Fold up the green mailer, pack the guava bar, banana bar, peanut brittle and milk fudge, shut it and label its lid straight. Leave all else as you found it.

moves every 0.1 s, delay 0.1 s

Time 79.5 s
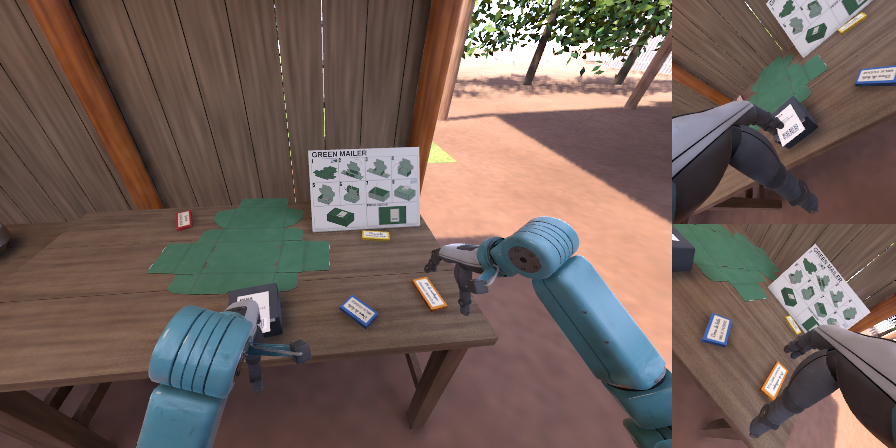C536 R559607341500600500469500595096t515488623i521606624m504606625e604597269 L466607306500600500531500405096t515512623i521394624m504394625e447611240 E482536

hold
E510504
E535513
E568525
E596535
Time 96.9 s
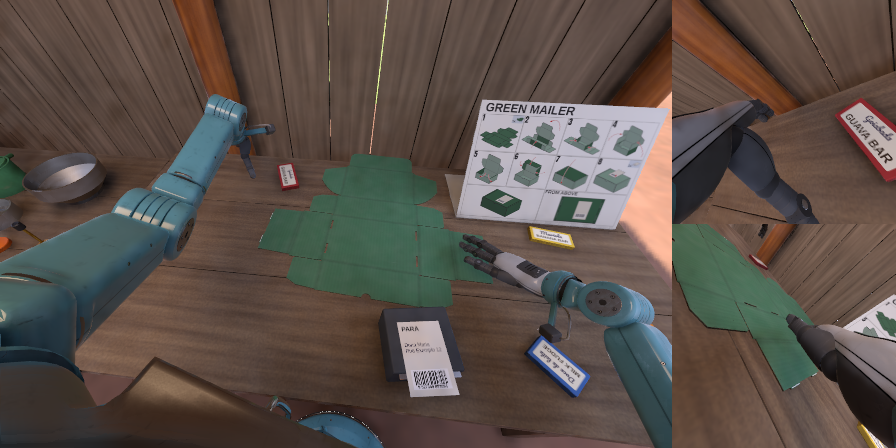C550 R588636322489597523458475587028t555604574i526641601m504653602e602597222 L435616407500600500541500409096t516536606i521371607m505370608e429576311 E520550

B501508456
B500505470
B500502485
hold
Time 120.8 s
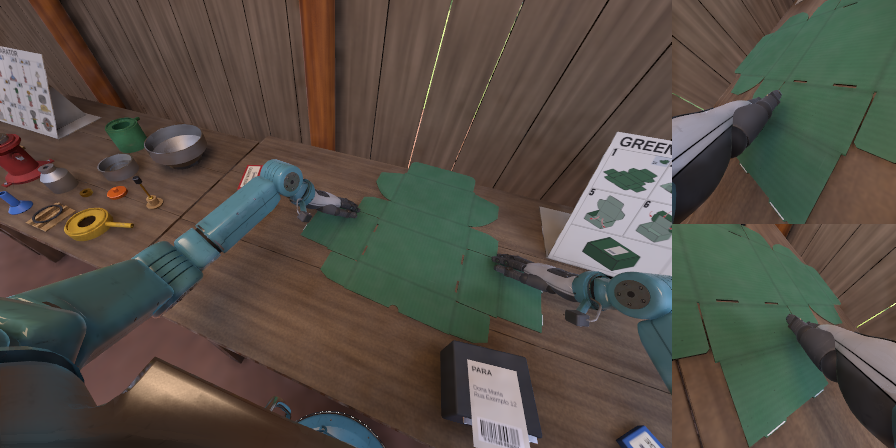C550 R603638311492599491485507599029t555604574i527643597m504653602e609591221 L495638362500599488421493440029t555396574i527357597m504347602e431592299 E520550

B500508500
B500508500
B500509500
Lm499502502 B500509500
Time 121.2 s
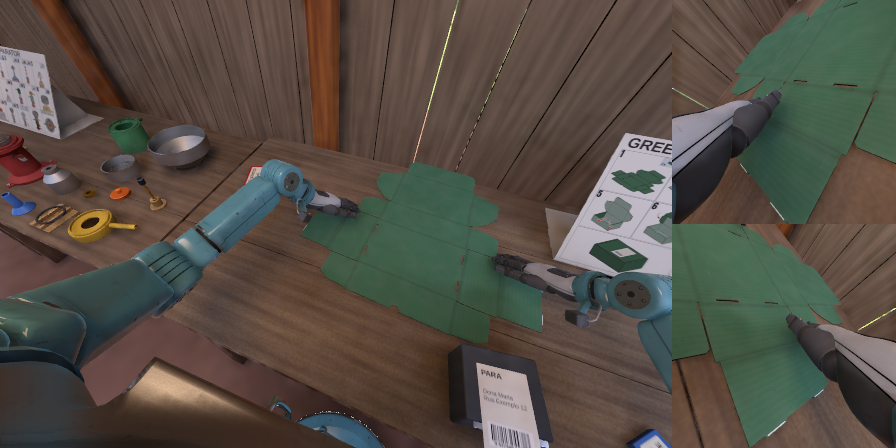C550 R603638311492599491485507599029t555604574i527643597m504653602e609591220 L495638362500599488421493440029t555396574i527357597m504347602e431592299 E520550

B500509500
B500510500
B500510500
B500510500
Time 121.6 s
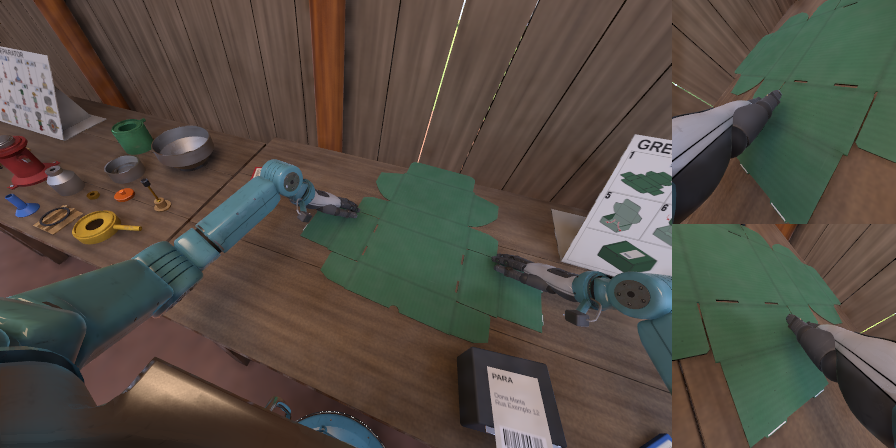C550 R603638311492599491485507599029t555604574i527643597m504653602e608591221 L495638362500599488421493440029t555396574i527357597m504347602e431592299 E520550

B500510500
B500510500
B500511501
Rm501499502 B500511501
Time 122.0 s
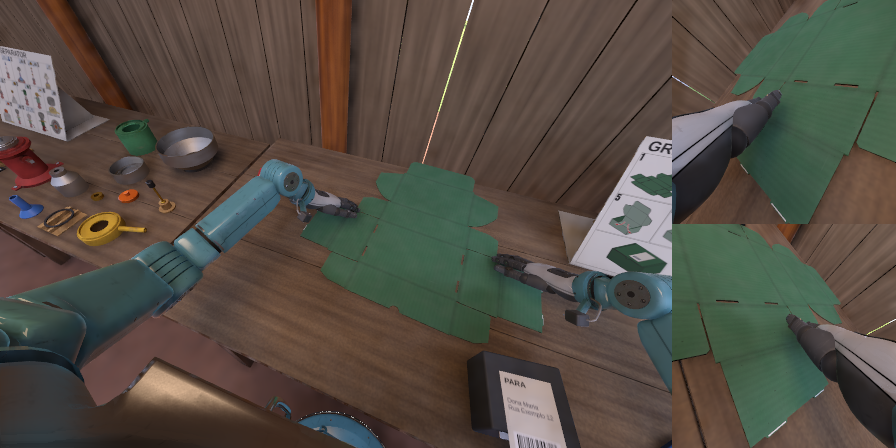C550 R603638311492599491485507599029t555604574i527643597m504653602e609591220 L495638362500599488421493440029t555396574i527357597m504347602e431592299 E520550

B500511500
B500510500
B500510500
B500511500
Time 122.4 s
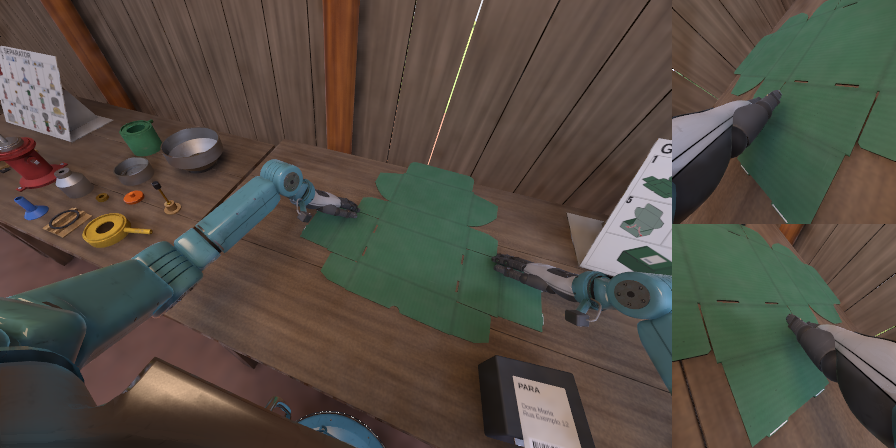C550 R603638311492599491485507599030t555604574i527643597m504654602e609591221 L495638362500599488421493440029t555396574i527357597m504347602e431592299 E520550

B500511500
B500510500
B500510500
Rm501498502 B500510500
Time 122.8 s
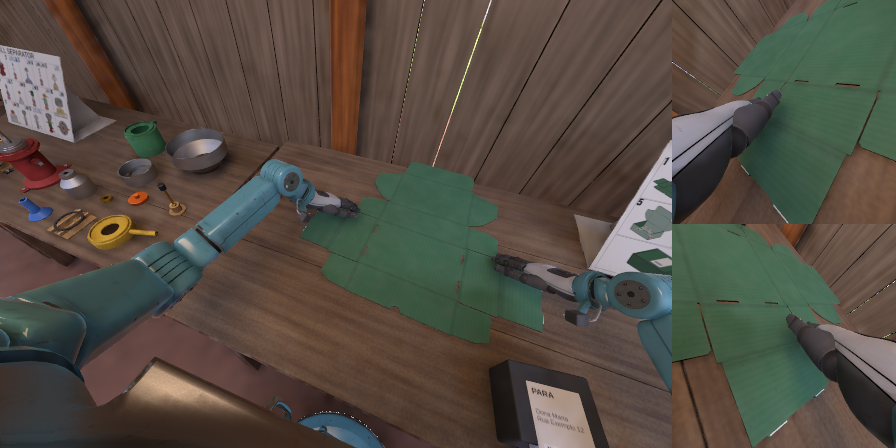C550 R603638311492599491485507599030t555604574i527643597m504654602e609591220 L495638362500599488421493440029t555396574i527357597m504347602e431592299 E520550

B500510500
B500509500
Rm501499501 Lm500501502 B500509500
B500509500
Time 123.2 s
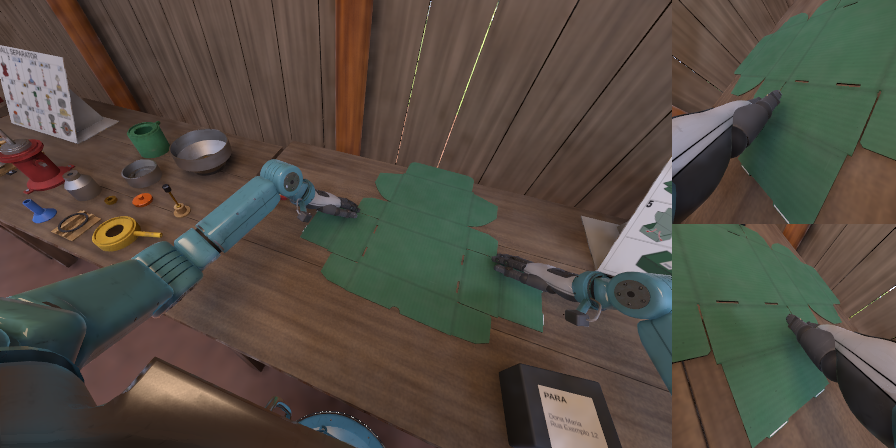C550 R603638311492599491485507599030t555604574i527643597m504654602e609591220 L495638362500599488421493440029t555396574i527357597m504347602e431592299 E520550

B500508500
Lm499501501 B500508500
Lm499500501 B500508500
Rm502498502 B500507500
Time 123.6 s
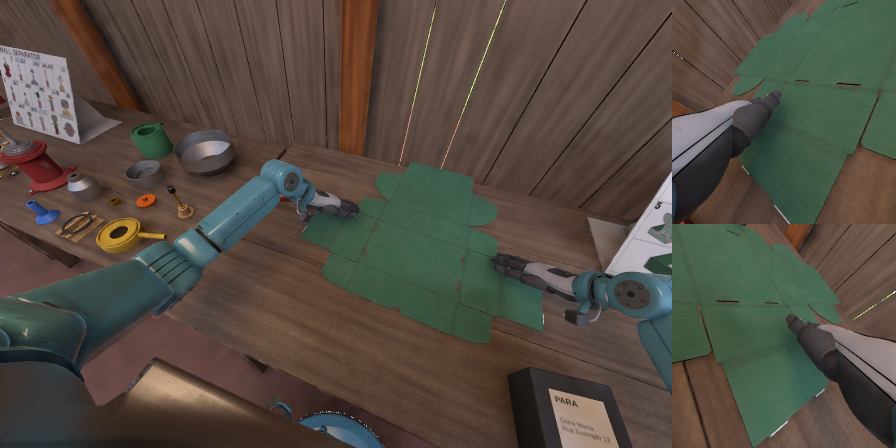C550 R603638311492599491485507599030t555604574i527643597m504654601e609591221 L495638362500599488421493440030t555396574i527357597m505346602e431592299 E520550

B500506500
Lm499502502 B500506500
Lm499502502 B500506500
Rm501498502 Lm499501501 B500505500
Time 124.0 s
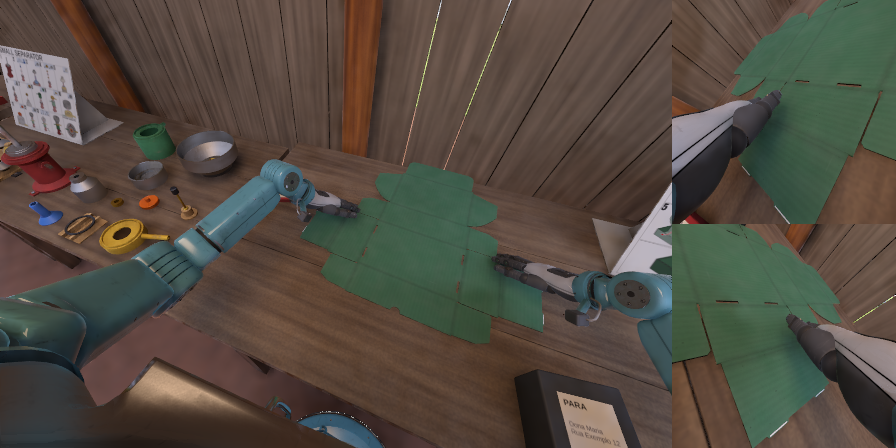C550 R603638311492599491485507599030t555604574i527643597m505653602e609591221 L495638362500599488421493440029t555396574i527357597m504347603e431592299 E520550

B500504500
B500504500
Rm501498502 Lm499500499 B500503500
Lm499500499 B500503500
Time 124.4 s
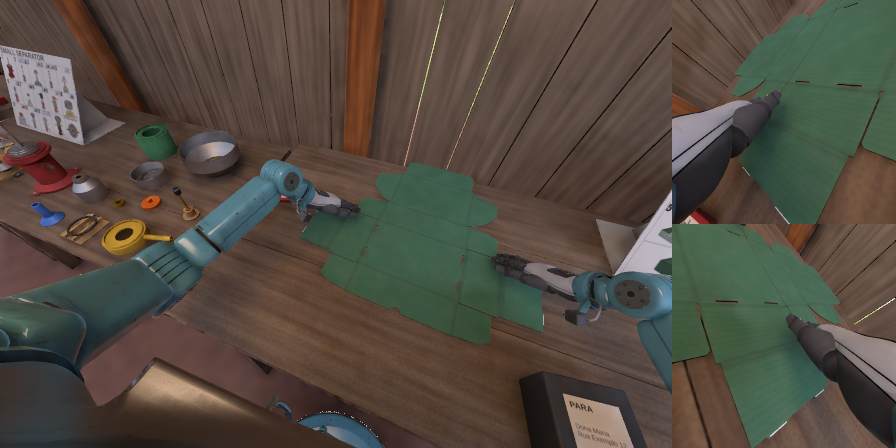C550 R603638311492599491485507599029t555604574i527643597m505653602e609591221 L495638362500599488421493440029t555396574i527357597m505348604e431592299 E520550

Rm501498503 Lm499500498
Lm499499498 B500501500
Lm498499497
Rm501498502 Lm498499497
Lm498499497 B499501501
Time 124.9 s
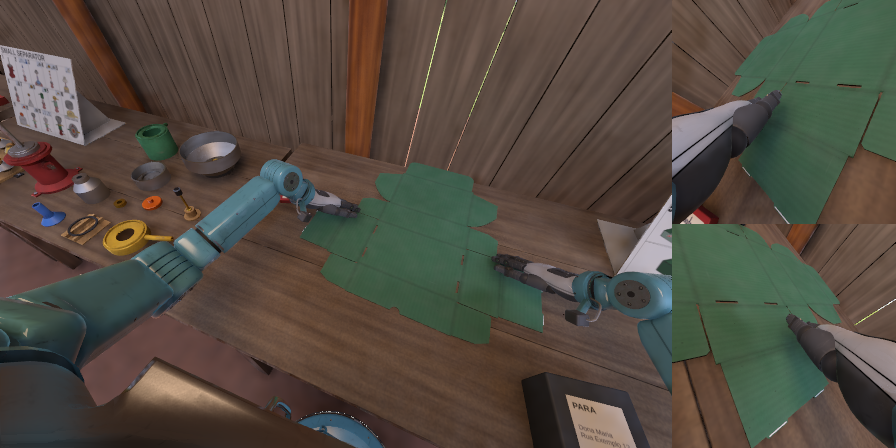C550 R603638311492599492485507599029t555604574i527643597m505653603e609591221 L495638362500599488421493440029t555396574i527357597m505348604e431592299 E520550

Lm498498495 B498501502
Lm499498494 B496501504
Lm499498494 B494500505
Lm500497494 B493500506
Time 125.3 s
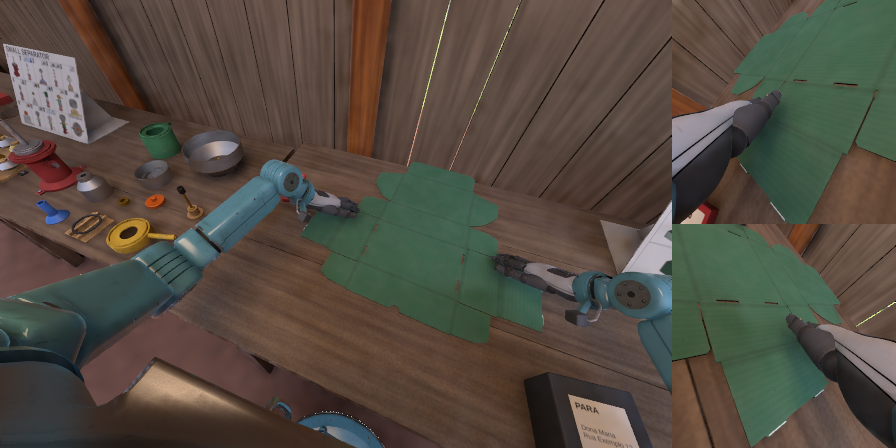C550 R603638311492599491485507599029t555604574i527643597m504653602e609591220 L495638362500599488421492440030t555396574i527357597m503346600e431592299 E520550

Rm501498502 Lm501498499 B492501506
Lm501499500 B491501507
Lm501503507 B491501508
Lm501504507 B491501508
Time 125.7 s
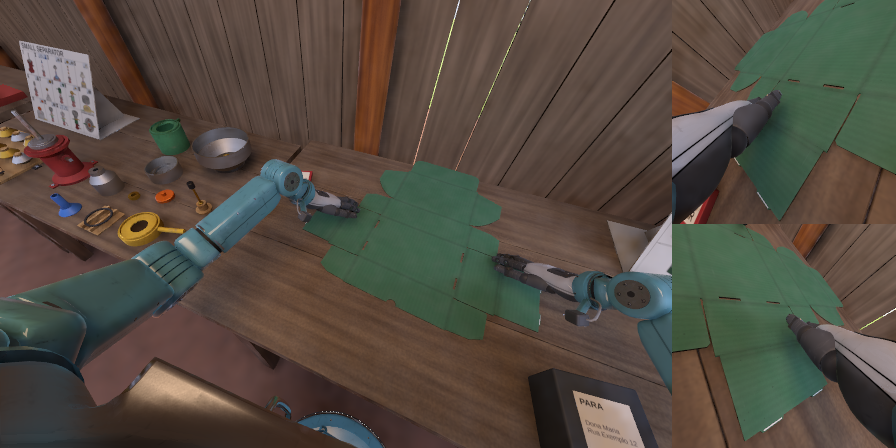C550 R603638311492599491485507599030t555604574i527643597m504653602e609591221 L495638362500599487421492439031t555396574i527357597m504343596e431592300 E520550

Lm500501502 B490501508
Lm500502502 B490501509
Lm500502502 B491501508
Lm501504505 B491501507
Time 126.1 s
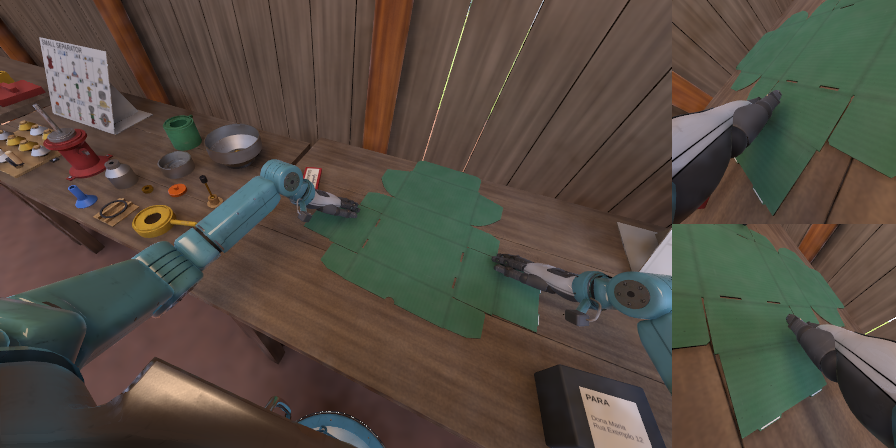C550 R603638311492599491485507599030t555604574i527643597m504653602e609591221 L495638362500599488421492439031t555396574i527357597m504344598e431592300 E520550

Rm502498503 Lm501505506 B492501507
B493500506
Lm500505506 B495500505
L500502500m500505505 B496500504
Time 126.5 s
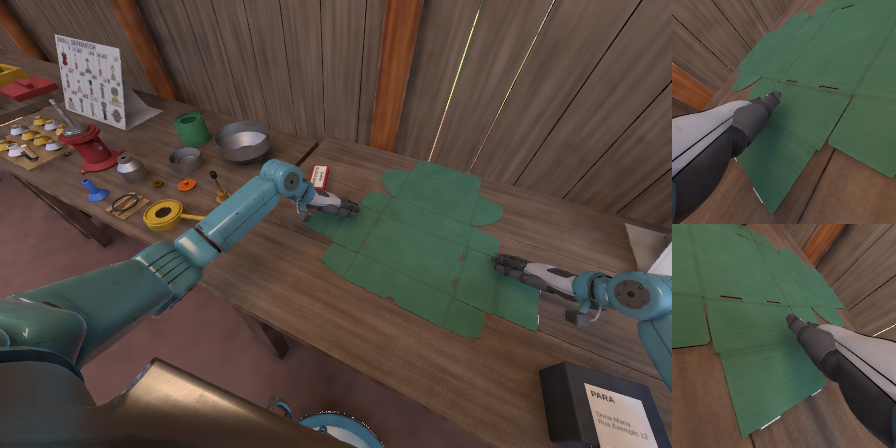C550 R603638311492599491486507599030t555604574i527643597m504654602e609591221 L495638363500599488421493439030t555396574i527357597m505345600e431592300 E520550

Rm502499502 Lm500505505 B497501502
Lm500505505 B498501501
Rm502498502 B492501507
Rm502496504 Lm500505505 B479501519
